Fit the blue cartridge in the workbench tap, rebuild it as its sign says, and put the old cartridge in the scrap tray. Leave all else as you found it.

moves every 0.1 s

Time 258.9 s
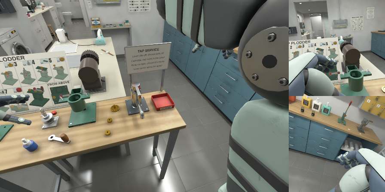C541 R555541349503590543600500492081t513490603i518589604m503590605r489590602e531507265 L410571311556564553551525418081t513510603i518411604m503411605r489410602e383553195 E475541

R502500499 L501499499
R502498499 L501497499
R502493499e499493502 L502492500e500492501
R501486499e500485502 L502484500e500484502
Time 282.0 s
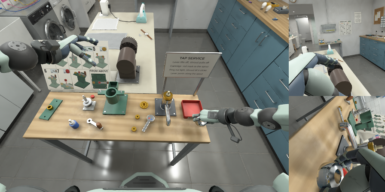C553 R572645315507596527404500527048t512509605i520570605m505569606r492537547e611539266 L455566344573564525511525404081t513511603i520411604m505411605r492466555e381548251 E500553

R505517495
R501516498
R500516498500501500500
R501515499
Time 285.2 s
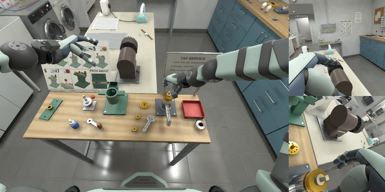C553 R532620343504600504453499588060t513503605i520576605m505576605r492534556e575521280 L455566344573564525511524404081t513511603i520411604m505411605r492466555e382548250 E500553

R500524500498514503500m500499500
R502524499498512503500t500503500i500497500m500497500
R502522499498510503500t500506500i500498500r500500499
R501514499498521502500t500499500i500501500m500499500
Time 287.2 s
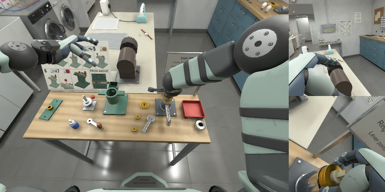C553 R532631344500600500524500597040t513511604i520563605m505565605r492534552e552528290 L456566344573564525511525404081t513511603i520411604m505411605r492466555e382548250 E500553

R501497498501448500500m500485496r500500498
R501497498501449500500
R501497498501448500500r500500498
R502497498501446500500
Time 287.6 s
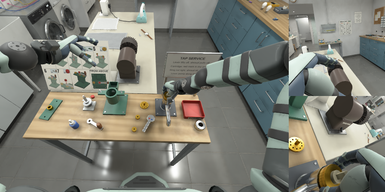C553 R531631343501600499457501590040t513511604i520563605m506565605r492534550e573528287 L455566344573564525511525404081t513511603i520411604m505411605r492466555e382548250 E500553

R502497498501445500500
R503497498501445500500t500528493r500501498
R503497499501444500500
R503498499501447500500t500522495i499486497m499487496
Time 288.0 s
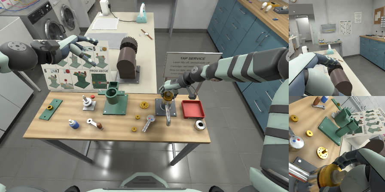C553 R531631343501600500404501529041t513511604i520564605m506565605r492535548e578535290 L455566344573564525511525404081t513511603i520411604m505411605r492466555e382548250 E500553

R503497499500464500500t500509499i499495499m500495499r500500501
R503497499500487500500t501500500i499500500m500501500r500499501
R502498499500517500500t500499500i500501500r500499501e509496494
R502497500499542500500
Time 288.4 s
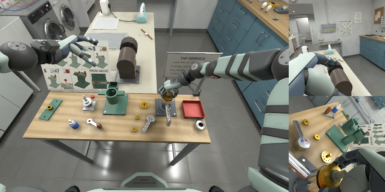C553 R532630343500600500402500519045t513509604i521566605m506567606r492534549e578538291 L455566344573564525511524404081t513511603i520411604m505411605r492466555e382548250 E500553

R502498499499553501500t499500500i500501500m500501500
R501499499499555501500t500498500i499502500m500502500
R501500501499555500500t500495500i499506500m500505500r500500502
R501500501499555500500t500497500i499506500m500505499r500500504
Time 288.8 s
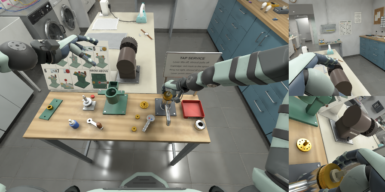C553 R532630343500600499448501585052t513506604i520570605m506571606r492534550e578530287 L455566344573564525511525404081t513511603i520411604m505411605r492466555e382548251 E500553

R499499500500553500500t500499500i500504500r500500505
R499499500500551500500t500502500i500500499m500499500r500500505
R500500500500551500500t500505500i500496500m500495500
R500500500499553500500t500506500i500495500
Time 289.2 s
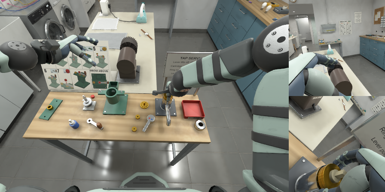C553 R532630344500600500513500599051t513507604i520571605m506571605r492534555e558526289 L455566344573564525511525404081t513511603i520411604m505411605r492466555e382548251 E500553

R501501500499555500500i500494500m500495500
R502501500499555500500t500505500i500495500m500495500
R502500499500540500500t500499500i500495500m500495500
R501500499500518500500t501501500i500499500m500499500
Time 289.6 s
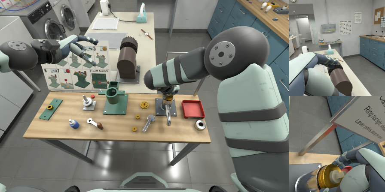C553 R533629344500600501578500562044t512509604i520565605m506566605r492534556e541533291 L456566344573564525511525404081t513511603i520411604m505411605r492466555e383548250 E500553

Rt501513499i499495500m499495499r500500498
Rt502525495i499491498m499490497
R501499498500484500500t502530493i499487497m499487496r500500497
R500499499500462500500
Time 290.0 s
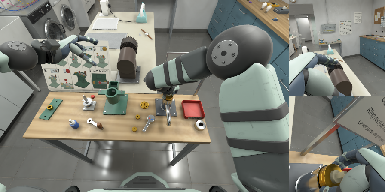C553 R533630344500600500567500574041t513512604i520565605m505566605r492534553e542532291 L456566344573564525511525404081t513511603i520411604m505411605r492466555e383548250 E500553

R501499498501449500500t501529493i498485497m500485496r500500498
R501499498501446501500r500500498
R501498498501447500500t501527493m500486496r500500498e556495495
R501498498501449500500t501529492m500485496r500500498
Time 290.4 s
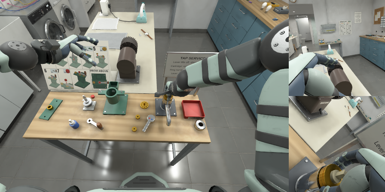C553 R532630343501600499493501600041t513512604i520565605m505566605r492534551e561526288 L456566344573564525511525404081t513511603i520411604m505411605r492466555e382548250 E500553

R501498499501449500500r500500498
R502498499501447500500r500500498
R502498499501445500500r500501498
R502498499501444500500
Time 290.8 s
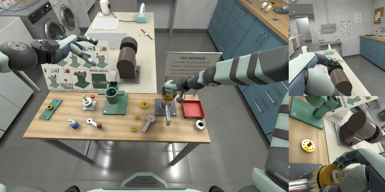C553 R531630343501600500423501564041t513512604i520565605m505566605r492535548e578531287 L455566344573564525511525404081t513511603i520411604m505411605r492466555e382548251 E500553

R502499500501444501500
R502499500501445501500
R502499499501456500500t499515498i500492499m500492498
R502499499500477500500t499500500i500499500m500500501
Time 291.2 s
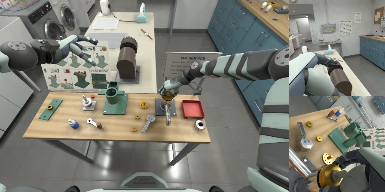C553 R532630343500600500400500500042t514512605i520565605m505566605r492535548e577539293 L455566344573564525511525404081t513511603i520411604m505411605r492466555e382548250 E500553

R501499500499505500500i500501500m500501500
R501499500499533500500t499500500
R501498499499550500500t500500499i499501500m500501499e512483485
R500498499499555500500t501500500i499501500
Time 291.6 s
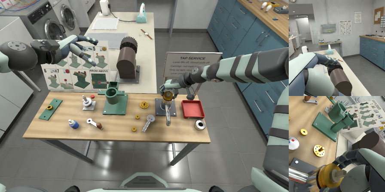C553 R532630343500600499413501550046t513510604i520568605m505569605r492535548e580534289 L455566344573564525511525404081t513511603i520411604m505411605r492466555e382548250 E500553

R500499500500555500500t501496500i499504500m500505500r500500501
R500500500500555500500t500495500i500506500m500506500r500499504
R499500500500553500500t500497500i500504500m500504500r500499505
R499499501500551500500i501501500m501500500r500499505
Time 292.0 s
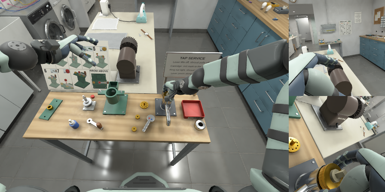C553 R532630343500600499477501597055t513506604i519573605m505574605r492534552e571527287 L455566344573564525511525404081t513511603i520411604m505411605r492466555e382548251 E500553

R500499500500551501500t500504500i500497500m500496500r500500504
R501500500500553500500t500506500i500495500m500495500
R501501500499554500500t500506500i500495500m500495500
R501501500499555500500t500505500i500495500m500495500
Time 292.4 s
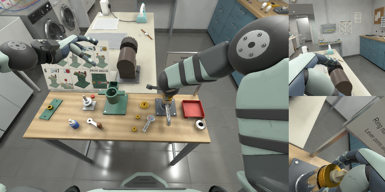C553 R532629344500600500553500584045t513510604i520568605m505568605r492534555e549528290 L455566344573564525511525404081t513511603i520411604m505411605r492466555e382548251 E500553

R502500500500547500500t500499500i500495500m500495500
R501500499500526500500t501500500i500499500m500499500
Rt501510500i500497500m500496499r500500499
Rt502522497i499492499m500491498r500500498
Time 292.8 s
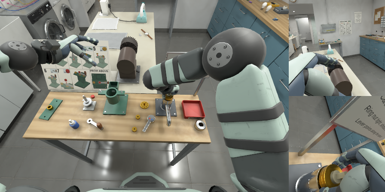C553 R532629344500600500578500562043t513511605i520566605m505567605r492534555e540533291 L456566344573564525511524404081t513511603i520411604m505411605r492466555e382548250 E500553

R502499498500500500500t502530493i499487498m500486496r500500497
R502499499500492500500t501526494i499488498m499487497
R501499499500471500500i499487498m499486496r500500498
R501499499501454500500t500524495r500500498
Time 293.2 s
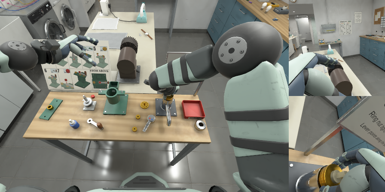C553 R533630344500600499557500582041t513512605i520565605m505567605r492534552e544531290 L456566344573564525511525404081t513511603i520411604m505411605r492466555e383548250 E500553

R501499498501448501500t500523495i499488498m500487497r500500498
R501498498501447501500i499489498m500488497r500500498e555492495
R501498499501448500500t500522495r500500498
R502498499501449500500r500500498
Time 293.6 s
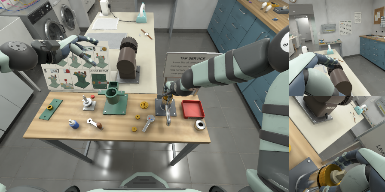C553 R532630343500600499482501598041t513512605i520565605m505566605r492534549e564526288 L455566344573564525511525404081t513511603i520411604m505411605r492466555e382548251 E500553

R502498499501447500500
R502498499502446500500
R502498499502445501500t499522495i499490498m500489497r500501499
R502498500501444500500
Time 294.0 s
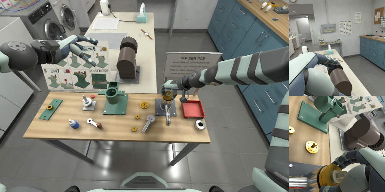C553 R531630343500600499416501554041t513512605i520565605m505566605r492535548e579532288 L455566344573564525511525404081t513511603i520411604m505411605r492466555e382548251 E500553

R502499500501444500500
R502499500501449500500t499515497i499493499m500492498
R502499500501468500500t500505500i500498500m500498500
R501498500500493500500t500499500i500501500m499500500
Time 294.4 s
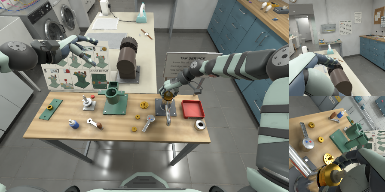C553 R532630343500600500400500500042t514512605i520566605m505567605r492535547e577539293 L455566344573564525511525404081t513511603i520411604m505411605r492466555e382548250 E500553

R501498500499523501500m500501500
R501498500499545501500t499500500i500501500e514486486
R500499498499553500500t499500500m500501500
R500499499500555500500t500498500i500503500m500503500
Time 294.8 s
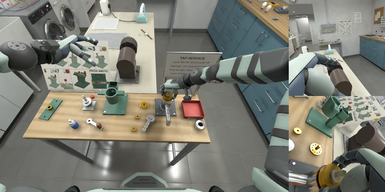C553 R531630343500600499420501560046t513510605i521568605m505569606r492535547e580533288 L455566344573564525511525404081t513511603i520411604m505411605r492466555e381548250 E500553

R500499500500555500500t500496500i499505500m500505500r500499503
R499499501500554500500t500497500r500499505
R499499501500552500500i499502500m500502500
R499499500500551500500t500501500i500499500m500498500r500500505
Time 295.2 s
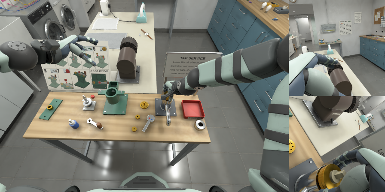C553 R532629344500600499479501598053t513507605i520572605m505573606r492534552e568527287 L455566344573564525511525404081t513511603i520411604m505411605r492466555e382548251 E500553

R500500500499552500500t500505500i500496500m500495500
R501500500499553500500i500496500m500495500
R502500500500555500500t500504500i500495500m500495500
R502500500500553500500t500499500i500495500m500495500
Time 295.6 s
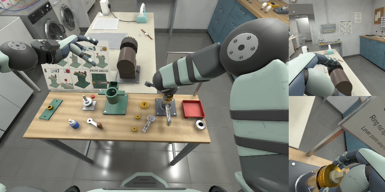C553 R532629344500600500564500577045t512510605i520567606m505568606r492534555e546529290 L455566344573564525511525404081t513511603i520411604m505411605r492466555e382548251 E500553

R501500499500535500500i500495500m500500499
R501500498500514500500t500504500i500499500m500498499
R502500497500504500500t501512498i499496499m500494498r500500498
R502500497500499500500t501519497i499492499m500490498
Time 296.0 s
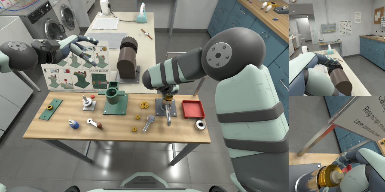C553 R532629344500600500579500561042t513511604i520565605m505567605r492534554e540533291 L456566344573564525511525404081t513511603i520411604m505411605r492466555e382548250 E500553

R501499498500480500500t501520497i499491499m500490498r500500497
R500499499500458500500t500520496i499489498m500488497
R501499498500447501500r500500498e544484494
R501499498501445501500i499489498r500500498
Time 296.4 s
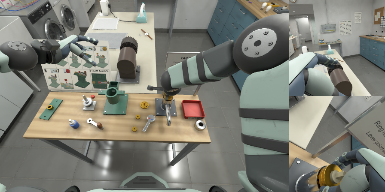C553 R532629344500600499528501596041t514512604i520565605m505567605r492534551e551527289 L456566344573564525511525404081t513511603i520411604m505411605r492466555e382548251 E500553

R501499498501447500500r500500498
R501498498501450500500
R501498499501449500500r500500498
R502498499501446500500
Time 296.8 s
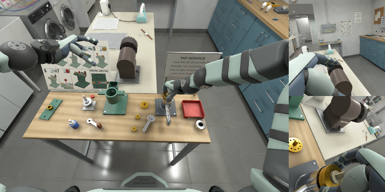C553 R531629343501600499452501588041t514512604i520564605m506566605r492534549e572527287 L455566344573564525511525404081t513511603i520411604m505411605r492466555e382548250 E500553

R502499499501445501500e532519503
R502499500501445501500t499520496r499501499
R503499500501444500500
R503499500501444500500t499519497i499491499m499490498r500501499
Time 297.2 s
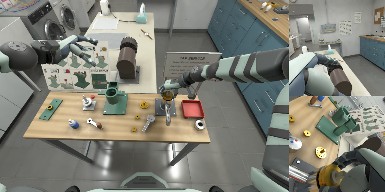C553 R531630343500600500403500523041t514512604i520565605m506566605r491535548e580535290 L455566344573564525511525404081t513511603i520411604m505411605r492466555e382548251 E500553

R502499500501460500500t499508499i500496499m500495499
R502500500500483500500t500499500i499500500m501500500r501499501
R502499500500512500500i500501500m500501500r500499501
R501499500499538500500t499499500m500501500
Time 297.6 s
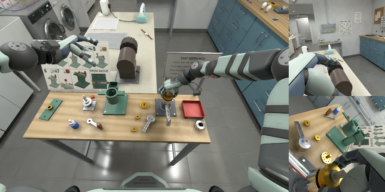C553 R532630343500600500401500516045t514509604i520567605m506567605r492534548e578538292 L455566344573564525511524404081t513511603i520411604m505411605r492466555e382548250 E500553

R501499499499551500500m500501500
R500498499499555500500t500499500i500501500m500502500e503484488
R500498500500555500500t500496500i499505500m500504500r500500501
R500499500500554500500t499497500i499505500r500499504
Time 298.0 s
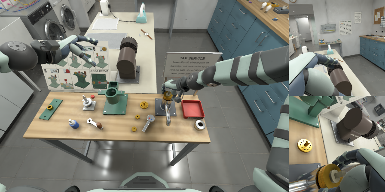C553 R532629343501600499444501583051t514507604i520570605m506571605r492534549e579530287 L455566344573564525511525404081t513511603i520411604m505411605r492466555e382548251 E500553

R499500500500553501500t499499500r500499505
R499500501500551501500i500501500r500500505
R500500500499551500500t499505500i500496500m500496500r500500504
R500499500499553500500t499506500m500495500
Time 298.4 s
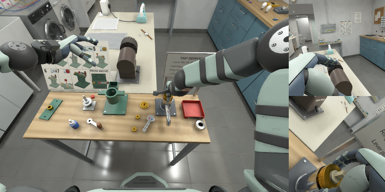C553 R532629344500600499519501598048t513509604i520570605m506570605r492533555e560526288 L455566344573564525511525404081t513511603i520411604m505411605r492466555e382548251 E500553

R501500500499555500500i500496500m500495500r500500501
R502500500499556500500t500501500i500495500m500495500
R502500499500543500500t501499500i500495500m499500500
R501500499500521500500t501504500i500499500m499499500
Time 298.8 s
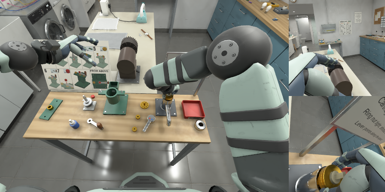C553 R532629344500600500577500563045t512509604i520566606m505568605r492533556e542533291 L456566344573564525511525404081t513511603i520411604m505411605r492466555e383548250 E500553

Rt501513499i500497500m499495499r500501498
Rt501520497i499494499m500490498r500500497
Rt501521496i499492498m500489497
R502500499500488500500t501521496i499490498m500487497r500500498
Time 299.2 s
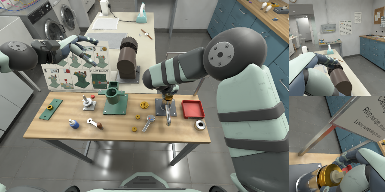C553 R532629344500600500577500564041t513513604i520566605m505568605r492534553e540533292 L456566344573564525511525404081t513511603i520411604m505411605r492466555e382548250 E500553

R501500499500467500500r500500498
R501499498501452500500r500500498
R501499498501447500500t500521496r500500498
R501499498501447500500
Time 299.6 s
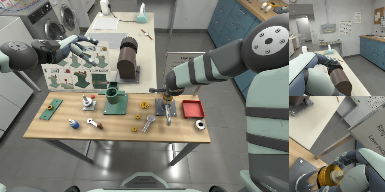C553 R532629344500600499516501599041t513512605i520565605m505567605r492534550e554527289 L456566344573564525511525404081t513511603i520411604m505411605r492466555e382548251 E500553

R501499499501449500500r500500498
R502499499501449500500e556509495
R502499499501447500500
R502499500501445501500t499521496r500501499
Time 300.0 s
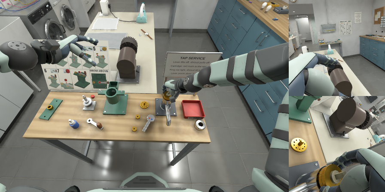C553 R531629343501600499441501581041t513512605i520565605m505567605r492534549e576529287 L455566344573564525511525404081t513511603i520411604m505411605r492466555e382548251 E500553

R502499500501445501500
R502499500501445500500
R502500500501444500500t498521496r500501499
R502500500501452500500t498513498i499494499m500493498
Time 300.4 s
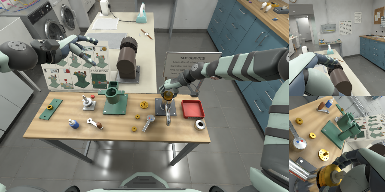C553 R532629343500600500401500513041t513512605i520565605m505567605r492535548e579536291 L455566344573564525511525404081t513511603i520411604m505411605r492466555e382548251 E500553

R502500500501473500500t500502500i500499500m500499500r500499500
R502500500500499500500t500499500i500501500m500501500r500499501
R501499500499528500500
R500499500499548501500t499500500i500501500m500501500
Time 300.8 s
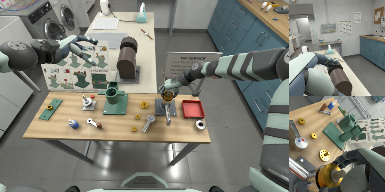C553 R532629343500600500404501527046t513509605i520567605m505568605r492534548e579537291 L455566344573564525511524404081t513511603i520411604m505411605r492466555e382548250 E500553

R500498499499554501500t500499500
R500498499500555500500t500497500i500504500m500504500e497484491
R499498500500555500500t501496500m500504500
R499499501500554500500t500497500
